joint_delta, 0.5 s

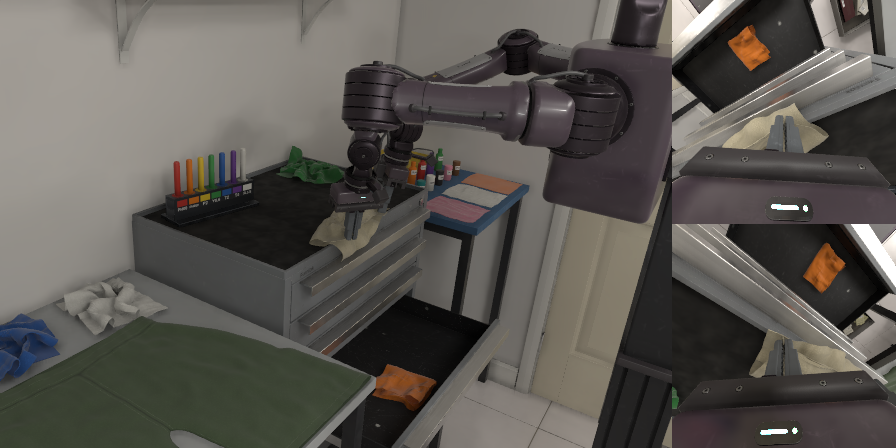R joints 96 27 -115 88 -59 2 109, 550 -103 998, 14 11 -98, -67 74 -1, 2. L joints 91 29 -108 93 -64 -4 119, 522 88 998, 14 -10 -99, 57 82 -1, 3. Torso joints 863. Base. Camera -101 1172 1545, 48 -79 -39, -84 -54 7

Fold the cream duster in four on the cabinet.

R500501500500500500500522 L499506501502504501497523 B500500500
